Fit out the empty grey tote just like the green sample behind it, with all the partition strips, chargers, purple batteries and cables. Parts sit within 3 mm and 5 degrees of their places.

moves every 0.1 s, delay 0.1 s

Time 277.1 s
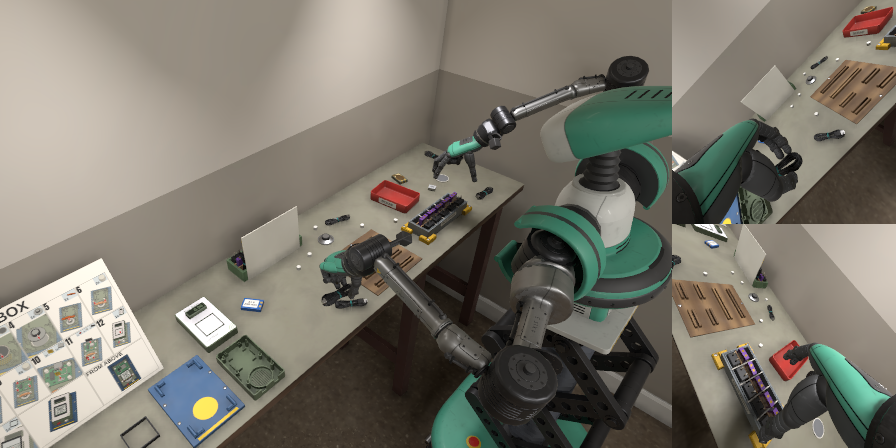C538 R593696558500600501403499524096t515488623i524606624m506606625r490540566l478539560e697620558 L506696437501600499554499416027t515475624i523433625m506433625r490457556l478458551e570660352

hold
hold
R499494502497504497500t500502500i500494501m500497500 L503491505499502500500
R498488503493510494500t500507501i500487501m500492500 L508483511499504500500
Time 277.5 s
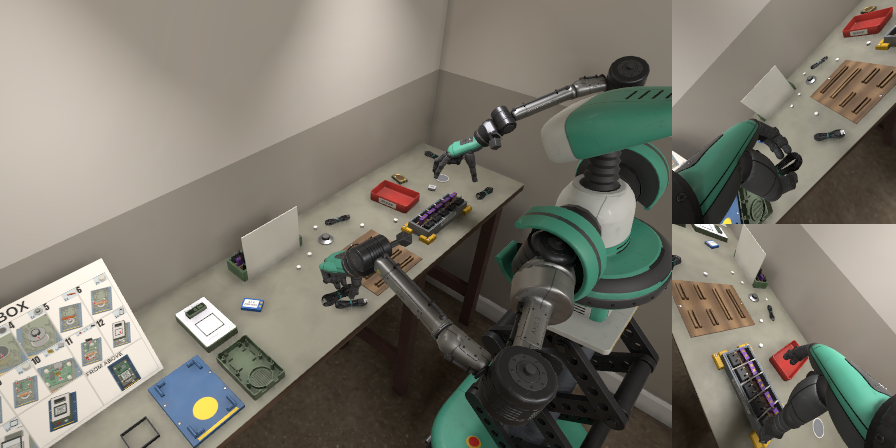C538 R593696558499600501403499524096t515488623i524606624m506606625r490540566l478539560e698620557 L506696437501600499554499416027t515475624i523433625m506433625r490457556l478458551e569660352

R497487504488516490500t500512501i500484501m500488500 L517486523498510501500
R497490506483521487500t500515501i500487500m500488500 L526495535496517501500
R496492507478525487500t500513500i500487500m500488500 L532500544493524502500
R496492508475528488500t500512500i500487500m500488500 L536501548492530503500
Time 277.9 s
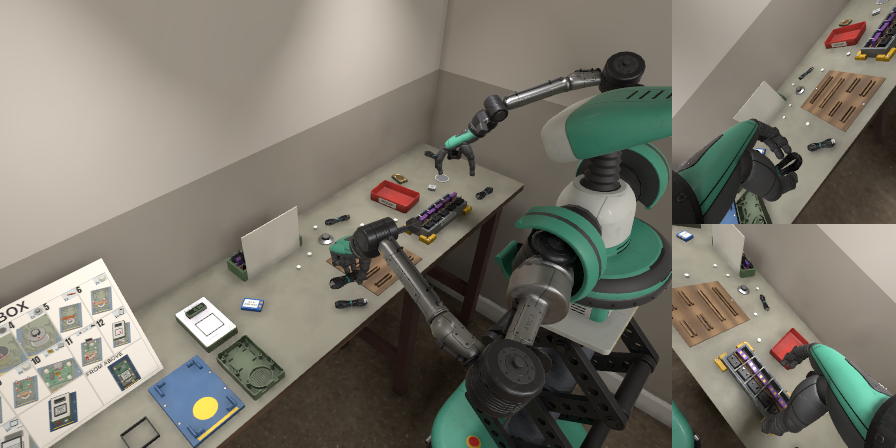C538 R593691559511598482412518544078t515500624i524589625m506595625r490540566l478539560e691616557 L513691446500600496541496409027t515475624i523433625m506433625r490457556l478458551e563659355

R497493508473529490500t500514500i500487500m500488500 L538501549492534504500
R499493507472528493500t500513500i500488500m500488500 L538500549493537505500
R500494506471528496500t500511500i500490500m500488500 L538500547494538506500
R500494505471528499500t500509500i500496500m500488500 L537501545494538508500e466490547
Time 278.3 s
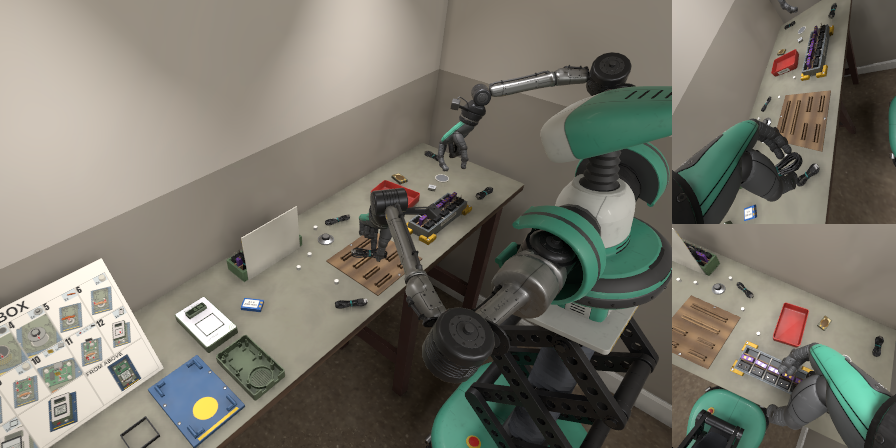C538 R591687561505577436443555561043t515517624i524572625m506579625r490540566l478539560e686620560 L531692469487598486487484402027t515475624i523433625m506433625r490457556l478458551e543654374

R500494504474526502500t500499500m500499500 L536501543495538509500e470488550
R500494503477523504500t500504499i500497499m500499499r500500499l501500499 L534501542497538509500e476489550
R499497498481518504500t500501500i500498500m500498500r500501500l501500500 L534502540498538510500e481490552
R496496493487513504500t500504500r500500501e514512503 L535500541500539510500
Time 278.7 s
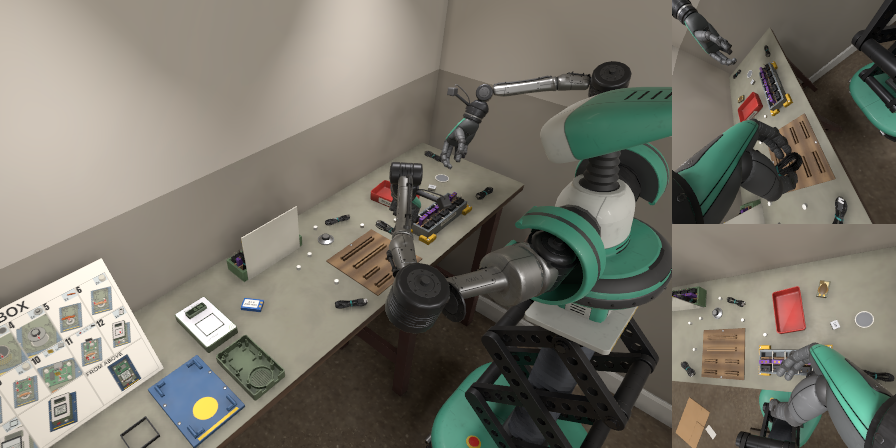C538 R590683561475547416462576554034t515522624i524568625m506573625r490540566l479539560e693627562 L545692488467594493438473426027t515475624i523433625m506433625r490457556l478458551e532649396

R495501488493508503500t500503501m500496501r500500501e510512503 L535501541502539510500
R494504487t500502500i500499500m500499500e503507502 L535502542503538509500
R496503491t500507499i499496500m500497499r500500498l500500498 L535502543504537509500
Rt499501500i500500501m500499500r500500499l500500499 L534502543505535508500
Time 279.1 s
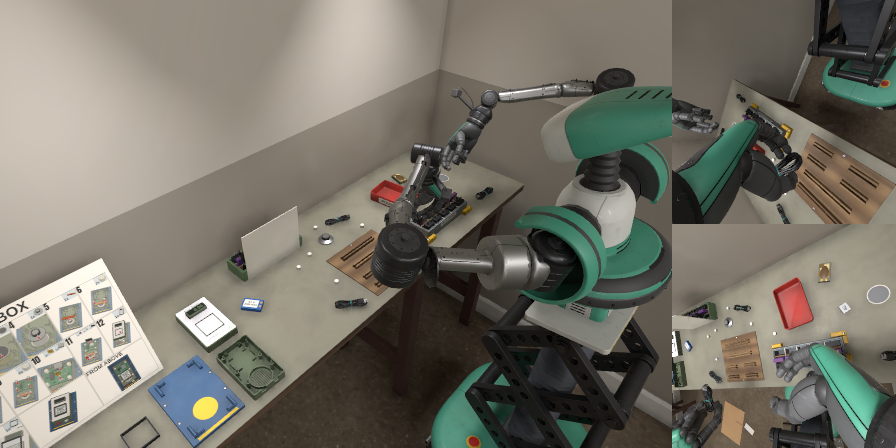C538 R587684557465539415465579550028t516525625i524567625m506569625r490540566l479539560e695630563 L558693505457589514414464464027t515475624i523433625m506433625r490457556l478458551e529647414

Ri500501500l500499500 L532501540505530506500
Rr500500501l500500501 L529501536505524505500e507499539
Rt500499500 L524500530504518503500
L519500525503514502500
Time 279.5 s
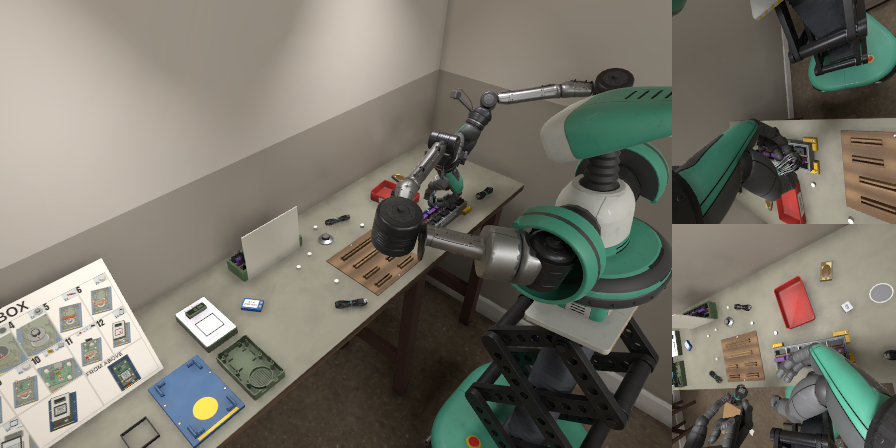C538 R587684557465539415465579550026t515527625i524567625m506568625r490540565l479539559e695630563 L572694523460583539410456502027t515475624i523433625m506433625r490457556l478458551e532647435

L514501519503510502500
L511500514502506501500
L506499507501503500500
hold
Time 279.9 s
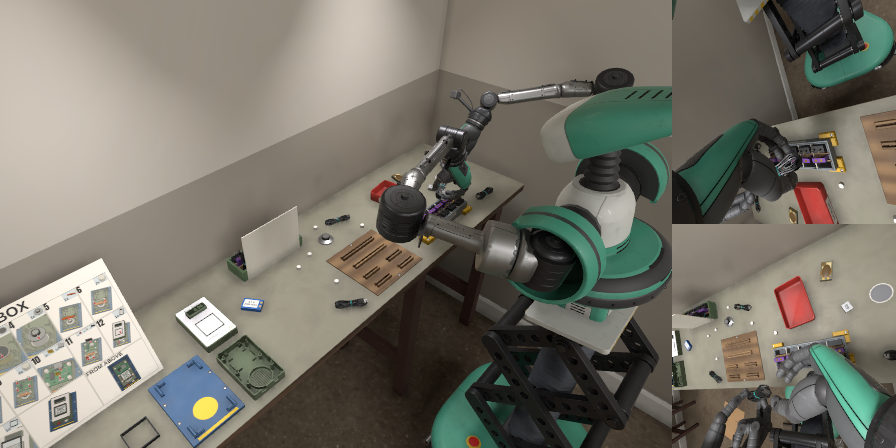C538 R587684557465539415465579550026t515526624i524567625m506568625r490540566l479539560e695630563 L579694532465581548413453515027t515475624i523433625m506433625r490457556l478458551e535647445

L500500500501500500500
hold
hold
hold
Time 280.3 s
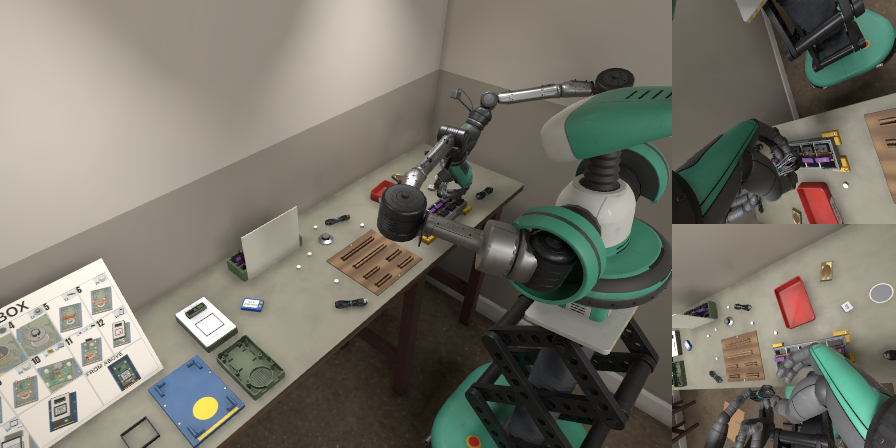C538 R587684557465539415465579550026t515526624i524567625m506568625r490540566l479539560e695630563 L580694533466580549413453515027t515475624i523433625m506433625r490457556l478458551e535647445

hold
hold
R500500499
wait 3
R498502496
R496504492
R495505489
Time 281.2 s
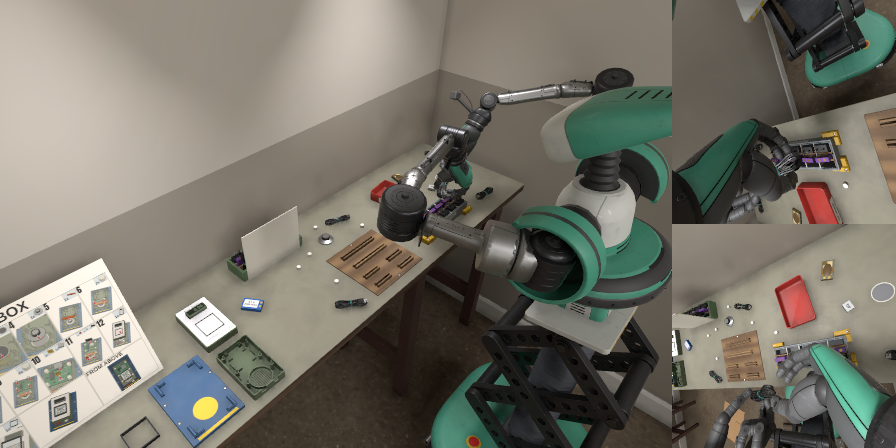C538 R586685555465539415464579550026t515526624i524567625m506568625r490540566l479539560e694630563 L580694533466580549413453515027t515475624i523433625m506433625r490457556l478458551e535647445

R495506488
R496506488
R496505489
R497503491
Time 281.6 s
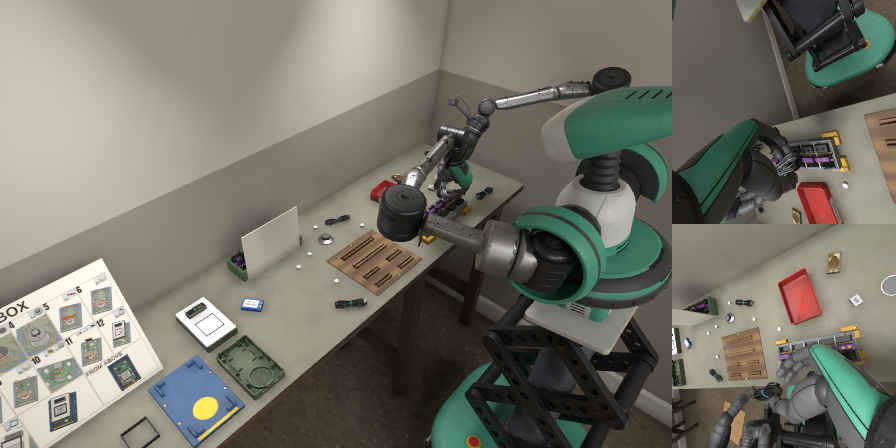C538 R584687550465539415464579550026t515526624i524567625m506568625r490540566l479539560e693629563 L580694533466580549413453515027t515475624i523433625m506433625r490457556l478458551e535647445

R498502493
hold
R500500499
hold
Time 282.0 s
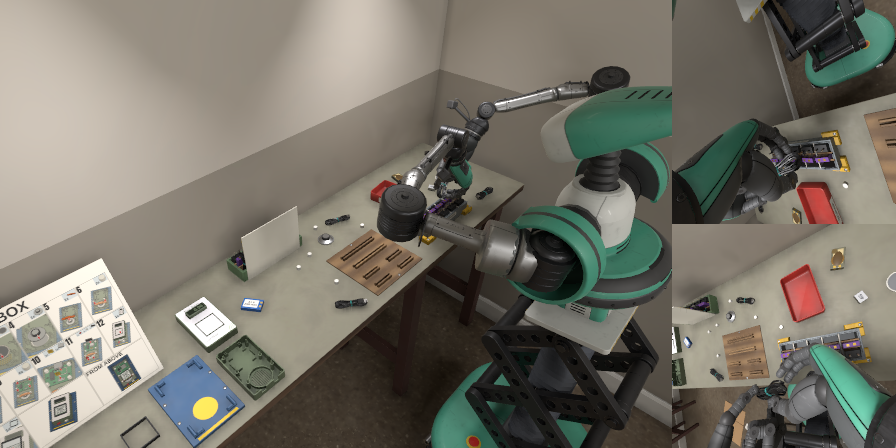C538 R583688548465539415464579550026t515526624i524567625m506568625r490540566l479539560e692629563 L580694533466580549413453515027t515475624i523433625m506433625r490457556l478458551e535647445

hold
Rt500505500i500496500m500495500
hold
Rt500505500i500496500m500495500
Rt500504500i500496500m500495500
Rt500504500i500496500m500495500
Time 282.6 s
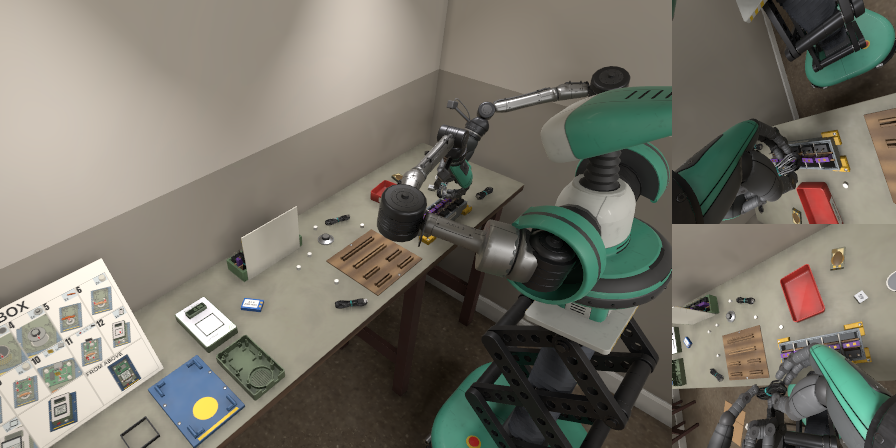C538 R583688548465539415464579550018t515531624i524563625m506563625r490540566l479539560e692629563 L580694533466580549413453515027t515475624i523433625m506433625r490457556l478458551e535647445

Rt500504500i500496500m500495500
Rt500502500i500495500m500499500
Rt500500499i500495500
Rt500504499i500499500m500497499
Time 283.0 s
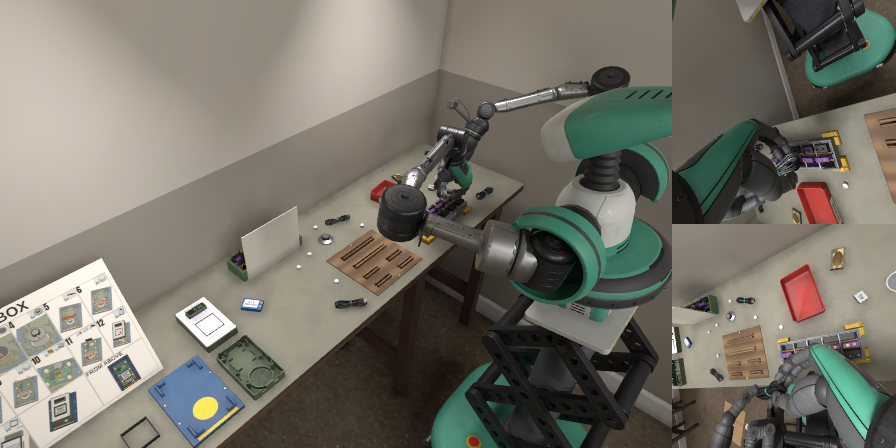C538 R583688548465539415464579550012t515533625i524559626m506559626r490540566l479539560e692629563 L580694533466580549413453515027t515475624i523433625m506433625r490457556l478458551e535647445

Rt501509498i499499499m500495498r500500499l500500499
Rt501514496i499497498m500494497r500500497l500500497
Ri499495498m500494497l501500497
Rm499493497r500500497
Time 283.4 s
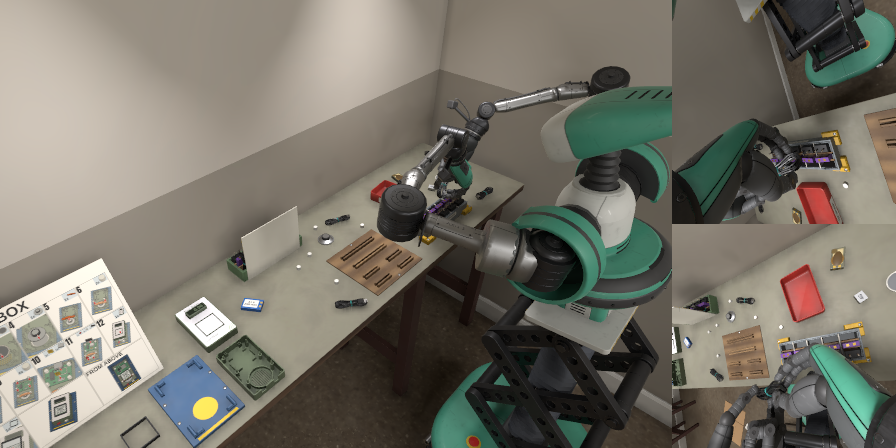C538 R583688548465539415464579550010t515534625i524559625m506559626r490540565l479539559e692629563 L580694533466580549413453515027t515475624i523433625m506433625r490457556l478458551e535647445

Ri499494498r500500497l501501498
Rl501500498
Rr500500497l500500498
Rm500493497r500500497l500500498
Lt501492498i499504499m500504498
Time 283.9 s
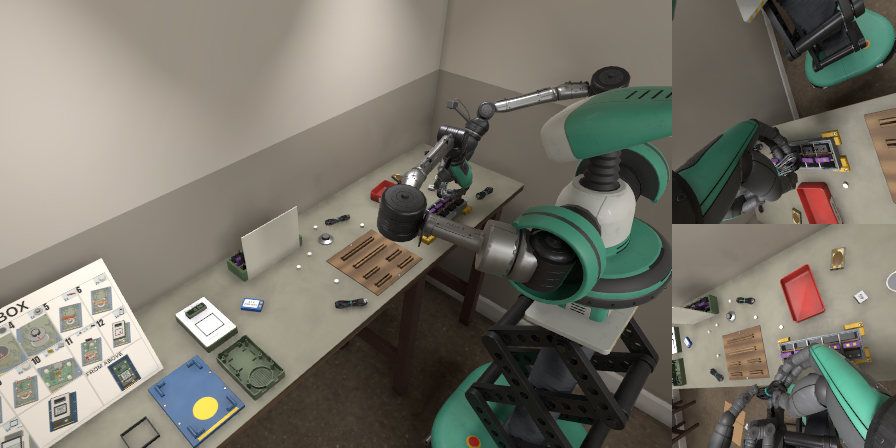C538 R583688548465539415464579550009t515534624i524559625m506559626r490540560l479540554e692629563 L580694533466580549413453515027t515475624i523433625m506433625r490457556l478458551e535647445

Rr500501497l500501498 Lt500499500i500501500m500501500
Lt500501500i500499500m500499500
Lt500501500i500498500m500498500
Rr499501499l500501499 Lt500502500i500497500m500498500
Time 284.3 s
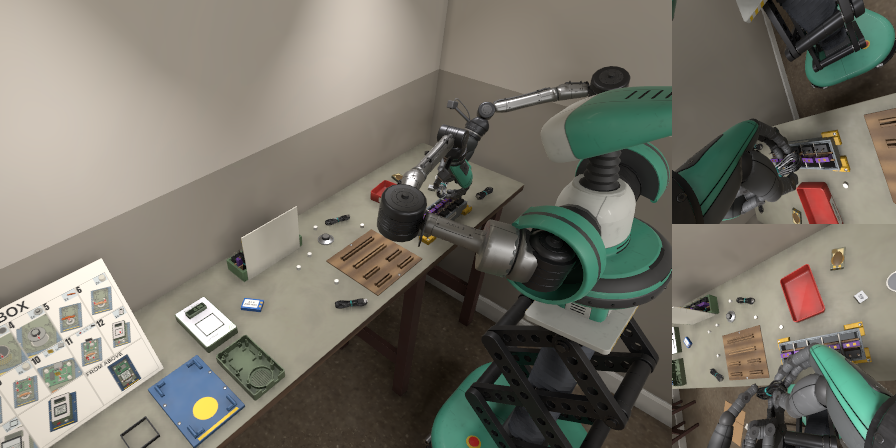C538 R583688548465539415464579550009t515534624i524559625m506559625r491541557l479541552e692629563 L580694533466580549413453515030t515477624i523432625m506432625r490457556l478458551e535647445

Lt500502500i500497500m500497500
Lt500505500i500495500m500494500r500501502l500501503
Rr500502499l500501499 Lt500504500i500495500r500502506
Lm500496500r500501505l501502506
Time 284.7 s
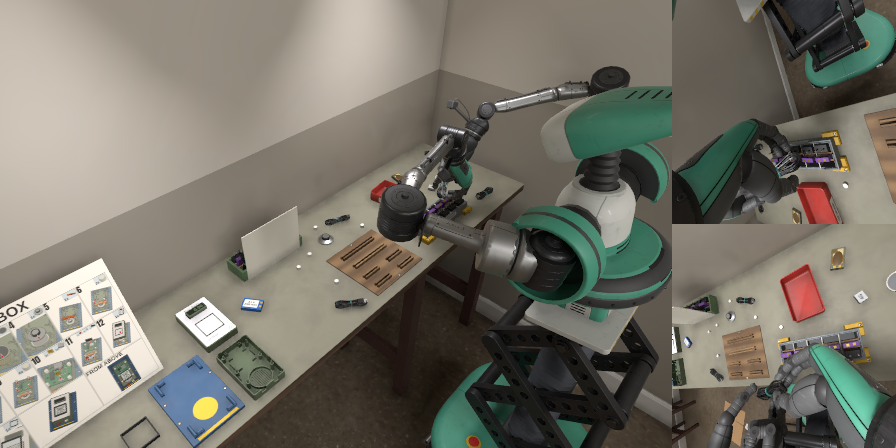C538 R583688548465539415464579550009t515534624i524559625m506559625r490541557l478541552e692629563 L580694533466580549413453515038t515480624i523427625m506427625r490458557l478459552e535647445

Lr500501503l500501503
L502494496r500500502
L506484490r500500502l501501503
L502479481499495499500r500500502
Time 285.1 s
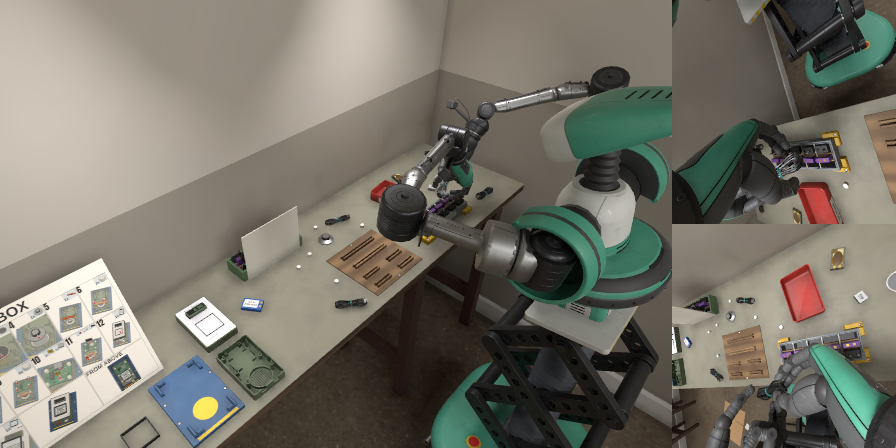C538 R583688548465539415464579550009t515534624i524559625m506559625r490543556l478542551e692629563 L581691531466580549413453515042t515482624i523425625m506425625r490459562l478460556e534646444

L491481472496486497500r500500502e494489477
R502501504504498498500 L477491470494475495500r500500502l500500502e492492469
R505503512510494496500 L467502474493466492500e493497469
R507504518519491495500 L464509480493461490500r500501501e494501471
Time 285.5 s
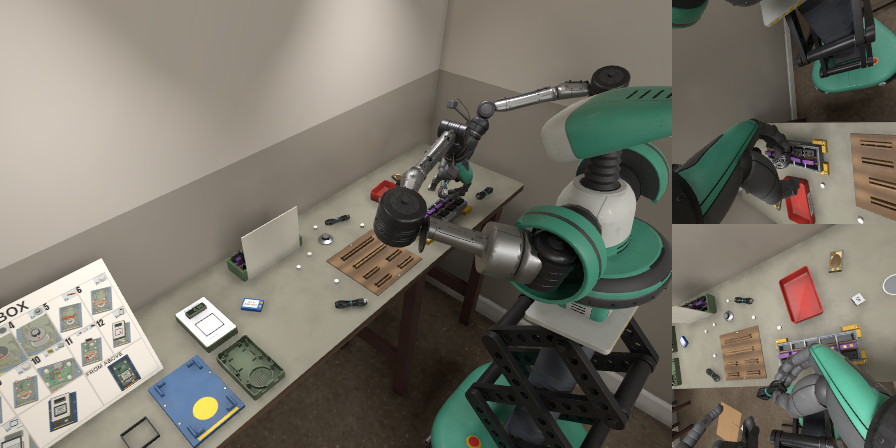C538 R584689550468543416465577553009t515534624i524559625m506559625r490543556l478542551e691628563 L574686520459585534409458494042t515482624i523425625m506425625r490459565l479461559e532643436

R509506521526488495500 L465511483495459489500r500501501
R510505522532485496500 L466510484497459488500
R511505520536484496500 L468509483498460488500
R512505519538483498500e501477486 L468509483500460488500e499506466
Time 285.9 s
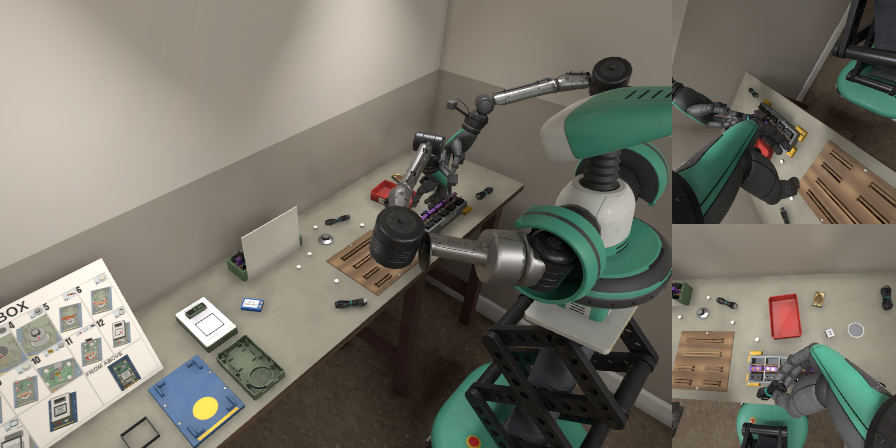C538 R590693561489580441456550575009t515534624i524559625m506559625r490543556l478542551e688619559 L558692511465594500426473438042t515482624i523425625m506425625r490460566l479461560e529646419

R512506519539483501500e509487490 L468510483502460488500e501506463
R512508519537483503500e512491492 L467510483504460489500e503507461
R512510519534484505500e512493493 L466510481505460489500
R511513517528487506500 L466510480507461491500
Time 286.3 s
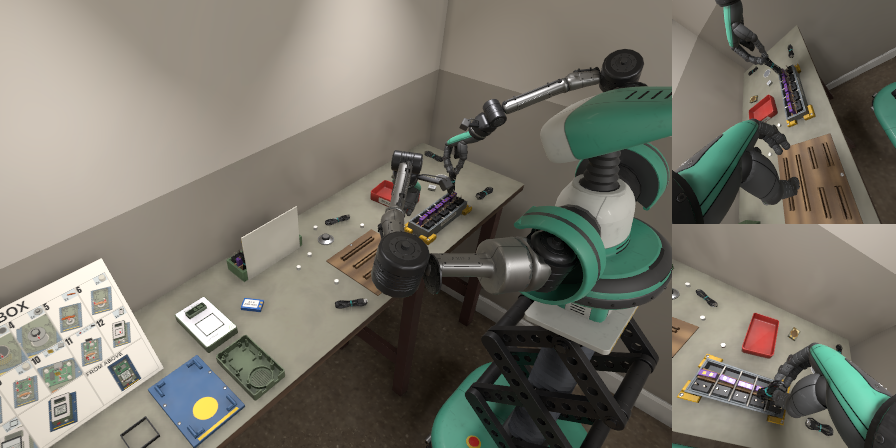C538 R594696570495598483438511578009t515534624i524559625m506559625r490543556l478542551e691615556 L546696504483598490465484408042t515482624i523425625m506425625r490460566l479461560e530648407

R510517515522489506500 L467511480507464493500
R506519511514493504500 L469511481507469494500
R502519506506497502500 L471511482506475496500
R500514503 L477513486505482498500
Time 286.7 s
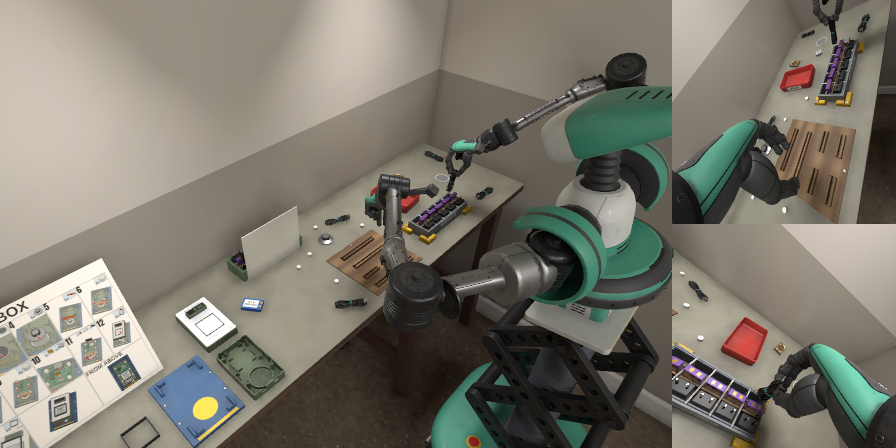C538 R598704577489599510429486569009t515534624i524559625m506559625r490543556l478542551e696617556 L532701496499600496514496401042t515482624i523425625m506425625r490460566l479461560e534652391

R499507501 L486515492503490499500
R500501500 L494512496
L499505498500499500500
hold
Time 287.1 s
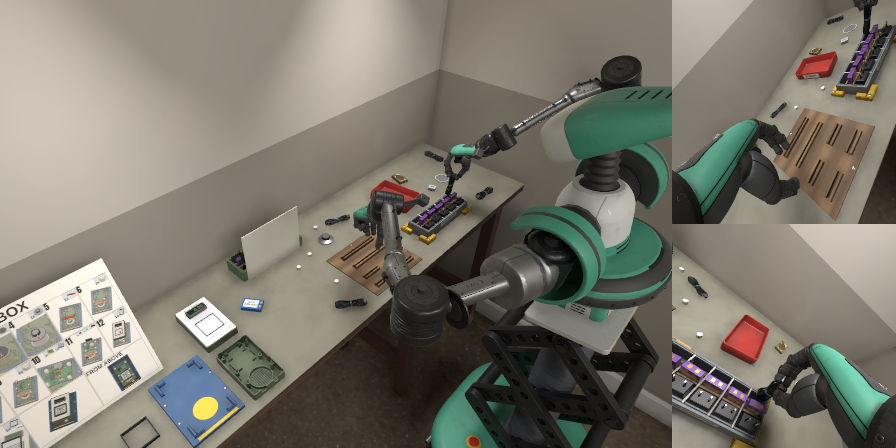C538 R597706577489599510428485568009t515534624i524559625m506559625r490543556l478542551e695620558 L527706493501600499527499404042t515482624i523425625m506425625r490460566l479461560e536655385

hold
hold
R500501500
R501503500501499500500
R501504500
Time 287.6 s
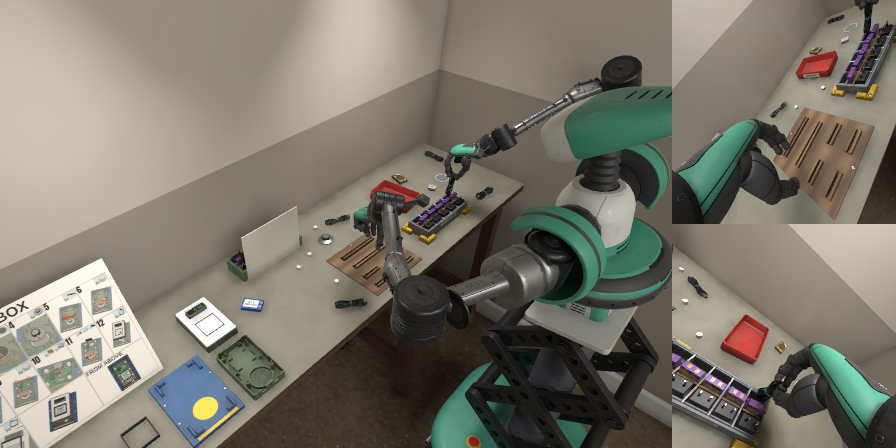C538 R597707577489599510429485568009t515534624i524559625m506559625r490543556l478542551e695620558 L527706493501600499527499404042t515482624i523425625m506425625r490460566l479461560e536655385

R501505499
R500504500
R500504500 L500500500
R501504499
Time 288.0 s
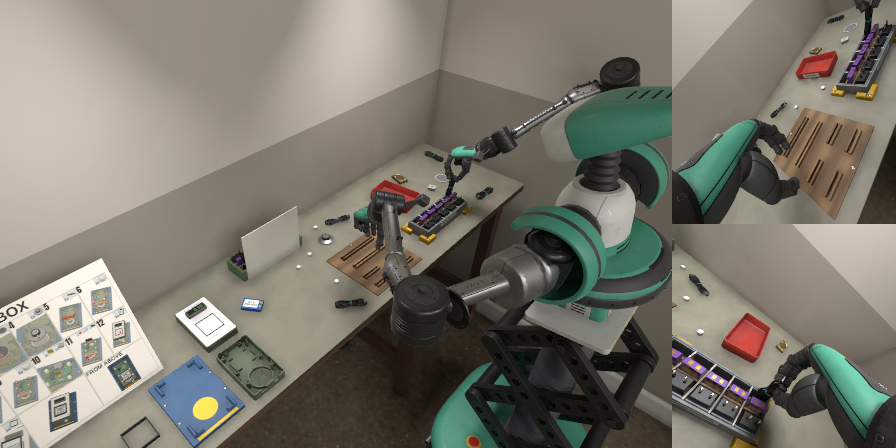C538 R598709577489599511428485568009t515534624i524559625m506559625r490543556l478542551e695621559 L527706493501600499527499404042t515482624i523425625m506425625r490460566l479461560e536655385

R502504498
R501504499499500500500
R499503501498500498500
R497503503497500496500
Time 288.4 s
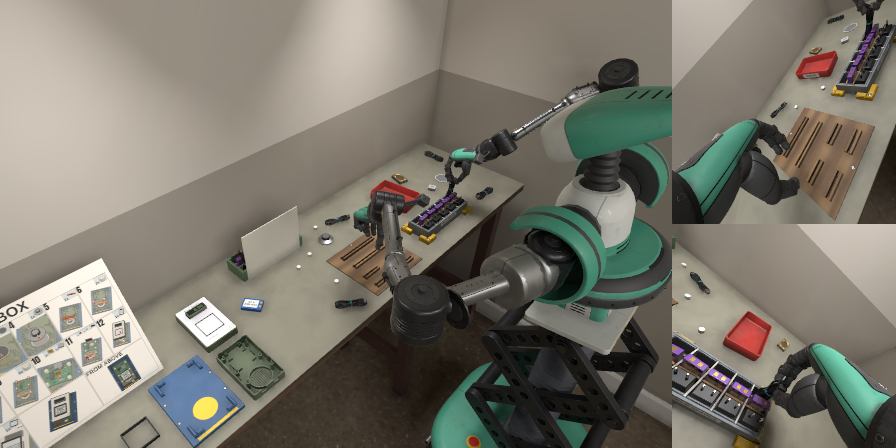C538 R598711577489599510428486568009t515534624i524559625m506559625r490543556l478542551e694622559 L527706493501600499527499404042t515482624i523425625m506425625r490460566l479461560e536655385

R496503504496500496500
R497503504496500497500
R497503503497500497500
R498504503498500497500e492500501
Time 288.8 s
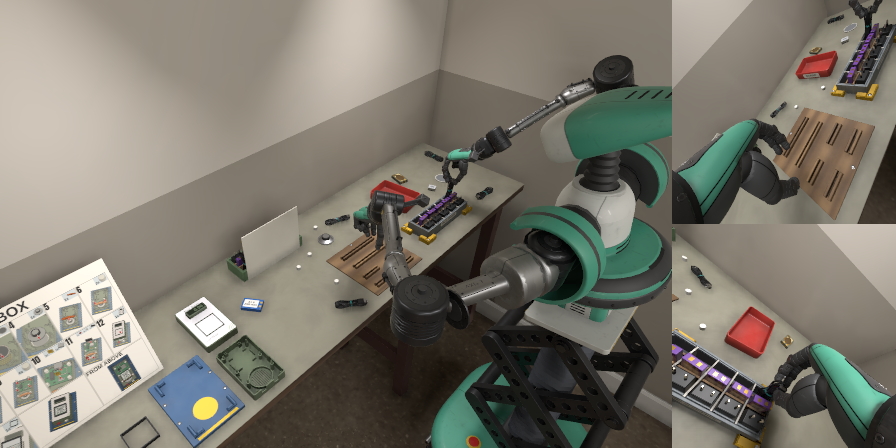C538 R597712578494600505427492568009t515534624i524559625m506559625r490543556l478542551e690620559 L527706493501600499527499404042t515482624i523425625m506425625r490460566l479461560e536655385

R498504501e497505503
R499505500e501509505
R500505500e501508504
R501505500
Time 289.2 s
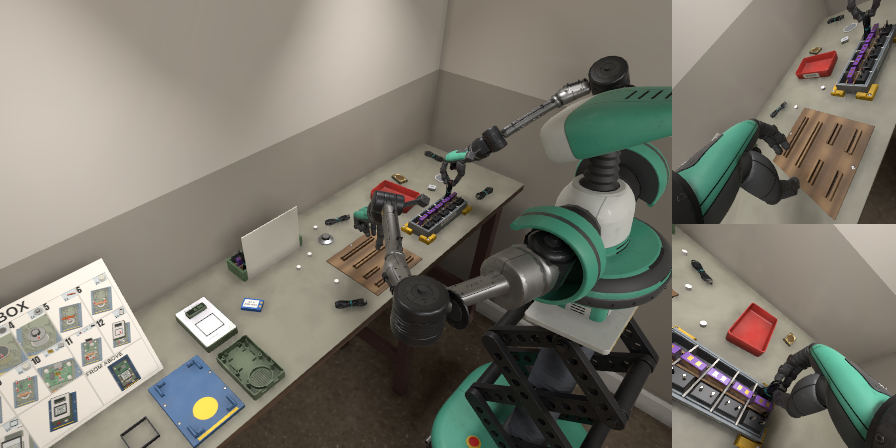C538 R596714579497600503427496568009t515534624i524559625m506559625r490543556l478542551e688621560 L527706493501600499527499404042t515482624i523425625m506425625r490460566l479461560e536655385

R500506500 L500500500
R500505500
R500505500
R500505500
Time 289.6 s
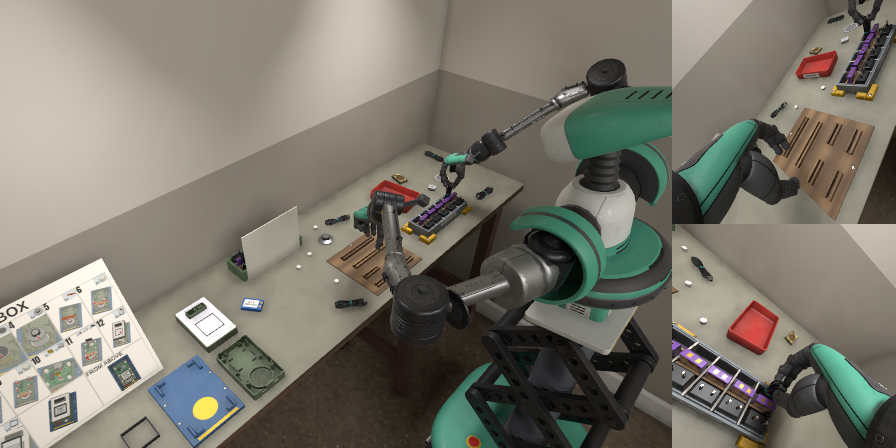C538 R596717579497600503427496568009t515534624i524559625m506559625r490543556l478542551e688623561 L527706493501600499527499404042t515482624i523425625m506425625r490460566l479461560e536655385

R500504500
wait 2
Lt500501500i500499500
Lt500506501i499493502m499507497
Lt499516502i496482502m499524482
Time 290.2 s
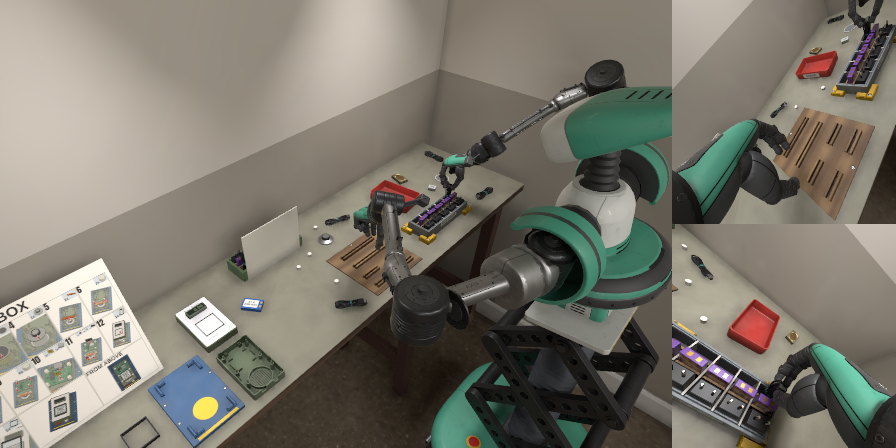C538 R596718579497600503427495568009t515535624i524559625m506559625r490543556l478542551e687624562 L527706493501600499527499404042t515482624i523425625m506425625r490460566l479461560e536655385

Lt500524500i495475500m499528466
Lt500524498i494478497m500522459
Li495487496m501510468
Lm501504486
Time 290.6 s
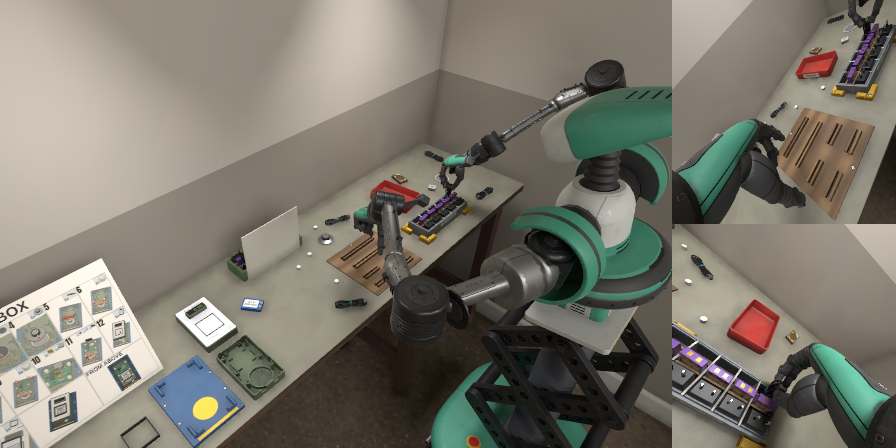C538 R596718579497600503427495568009t515535624i524559625m506559625r490543556l478542551e687624562 L527706493501600499527499404063t515505625i519400626m505453592r490460566l479461560e536655385

Lm501502493
Lm500500497
hold
Rt500508498i499495498m500495498 Lt500493501i500502500
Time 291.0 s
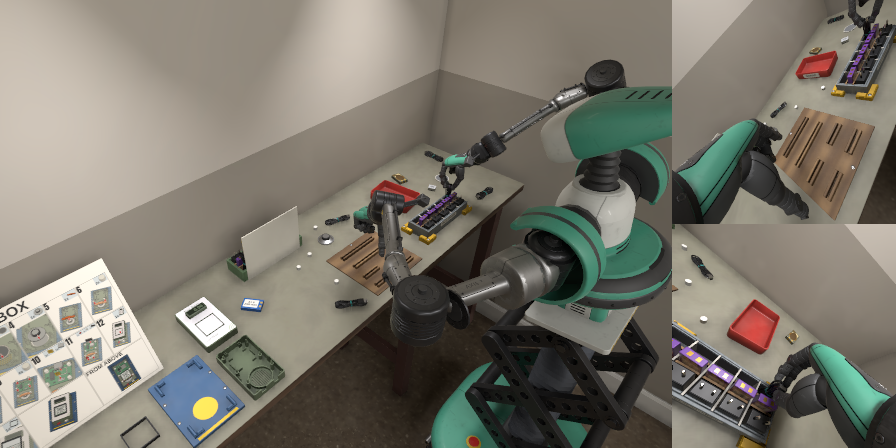C538 R596718579497600503427495568009t515535624i524559625m506559625r490543556l478542551e687624562 L527706493501600499527499404069t515512623i515398625m506457576r490460566l479461560e536655385

Rt500503499i500498499m500498499 Lt500487501i500508500
Rt500499500i500501500m500501500 Lt500485501i500510500
Rt500499500i500502500 Lt500487500
Rt500499500i500502500m500502500 Lt500487500i500508499
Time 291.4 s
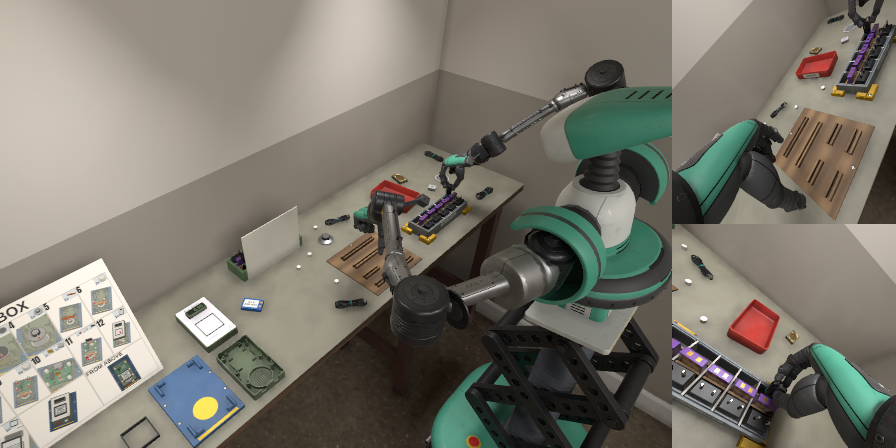C538 R596718579497600503427495568012t515533624i524560625m506559626r490543556l478542551e687624562 L527706493501600499527499404051t515498624i515408626m506457575r490460566l479461560e536655385

Rt500498500i500503500m500503500 Lt500486500i500511500
Rt500494500i500505500m500507500r500499501l500499501 Lt500487500i500512500
Rt500495500m500506500r500499502l500500503 Lt500489500i500512500
Rr500498506l500499504 Lt500491500i500512500
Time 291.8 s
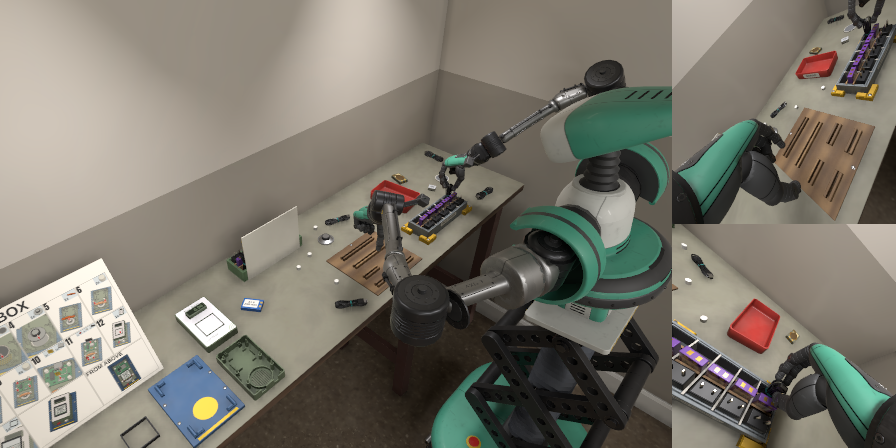C538 R596719579497600503427496568017t515531624i524563625m506563626r490543556l478542551e687624562 L527706493501600499527499404032t515485624i515419625m506457575r490460566l479461560e536655385

Rm500501500r500499504l501498506 Lt500492500i500512500
Ri500501500r500499507l501498503 Lt500491500i500512500
Rl500499502 Lt500500499i500502500
Rr500499504l500500502 Lt501493498i501508498m500500498r500500499l500500499
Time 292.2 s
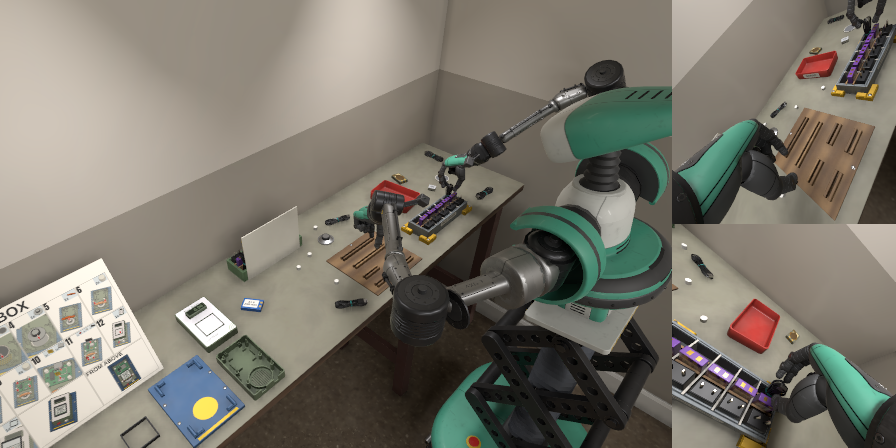C538 R596718579497600503427496568024t515527624i524566625m506567626r490541562l478540557e687624562 L527706493501600499527499404014t515474624i516433626m506457575r490460566l479461560e536655385

Lt500498500i500502500m500500499r500500501l501500500
Lt500498501r500500501
Lt500499501m500500501r500500501
Rl501499501 Lt500497500i500504499r500500499
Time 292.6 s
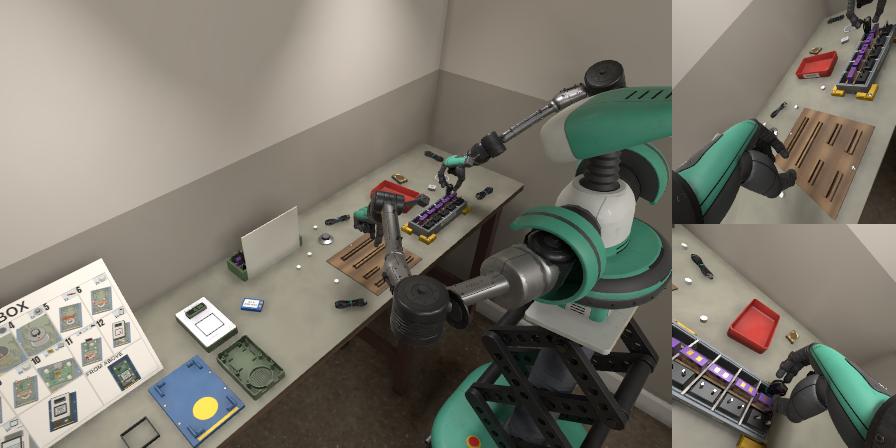C538 R596718579497600503427496568024t515527624i524566625m506567626r490540566l478540559e687624562 L527706493501600499527499404009t515471624i516437626m506457574r490460566l479461560e536655385

Lt501490497i501511497m500500498r500500497l500500498
R501498500 L501499501t500499500i499500500m500500501r499500500l499500500
R501489500 L505493505500499500500m500500501r500500501
R502479500 L510489512500498500500l500500501
R511471504500499499500 L519494522500495500500
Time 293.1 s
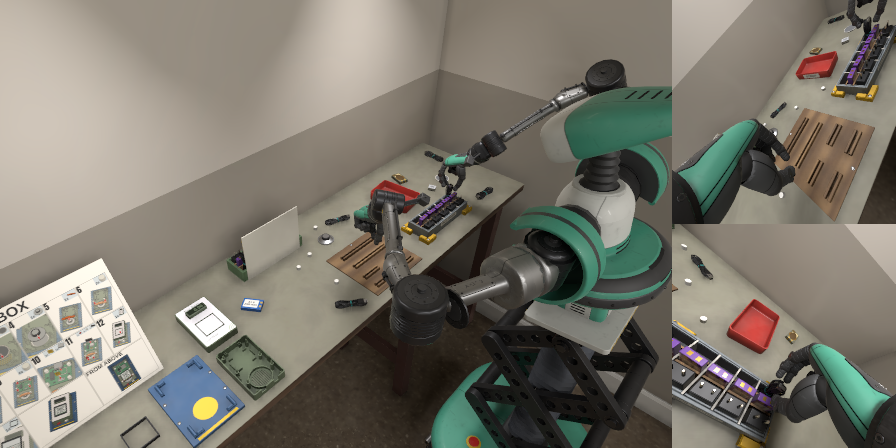C538 R596717579497600503427496568024t515527624i524566625m506567626r490540566l479539559e688623561 L528705494501600499528499404003t515467624i516440625m506457574r490460566l478461559e536655386

R522469507499497499500 L527503531500491500500i500499500e487494535
R533471511499496499500 L534507539500487500500
R541475513499494499500 L537507544500485501500
R540478513499494499500 L539509545500483500500
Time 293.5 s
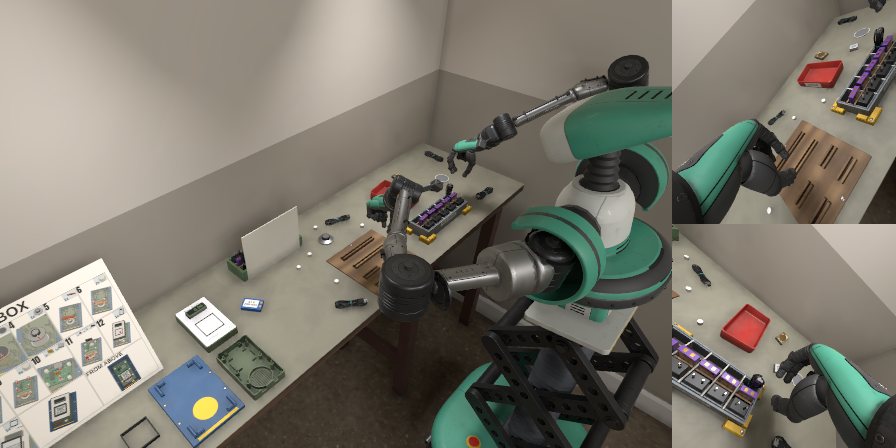C538 R605704582498600503425496566024t515527624i524566625m506567626r490540566l479539559e701619556 L538705506501600499540499408006t515469624i515438625m506456575r490460566l479461560e531653400

R536481511500495499500 L539509545500481500500e498498571
R530485509500496499500 L538509544500481500500e506498574
R525490508499497499500 L536508543501483501500e513501570
R517499506499498499500 L533508539501486500500e518504562
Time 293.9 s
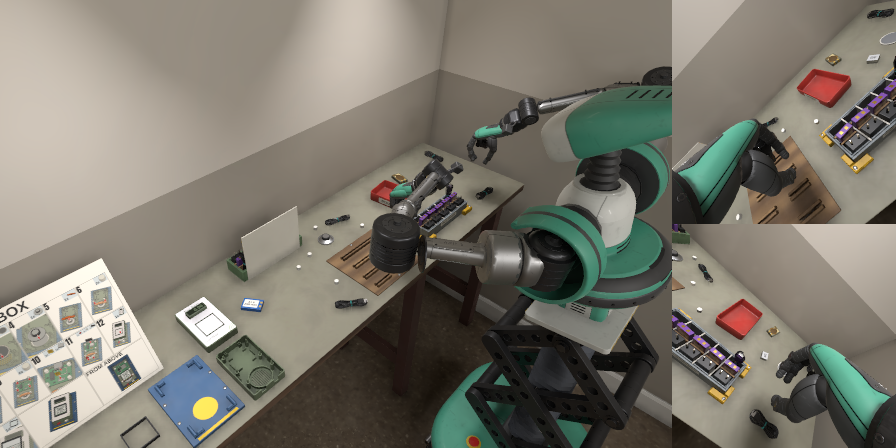C538 R621696587498600503420496560024t515527624i524566625m506567626r490540566l479539559e720625549 L555709525501600498562498422006t515469624i516438625m506456575r490460566l479461560e530652430

R510505503 L530507535501488500500
R504506501 L525509528500491500500
R501502500 L519510521500494500500
L511512512
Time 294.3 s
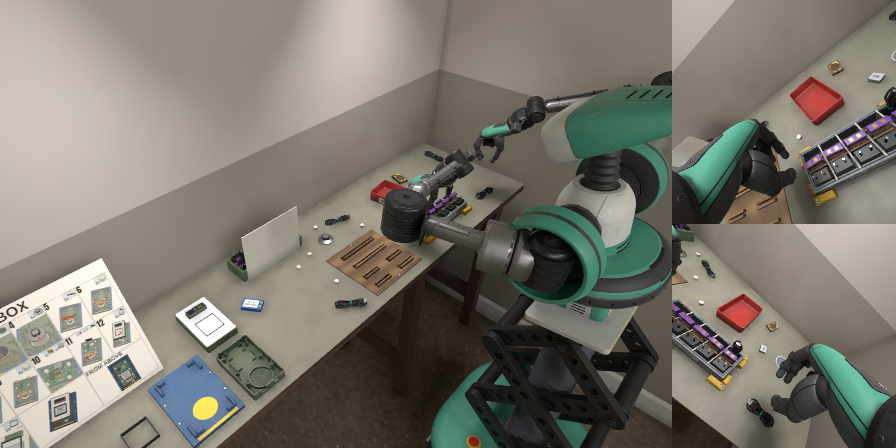C538 R626697589498600502419498559024t515527624i524566625m506567626r490540566l479539559e724626546 L568713540501600499576499435006t515469624i516438625m506456575r490460566l479461560e538655453

L504514505
L501509501
L500503500
R500500500
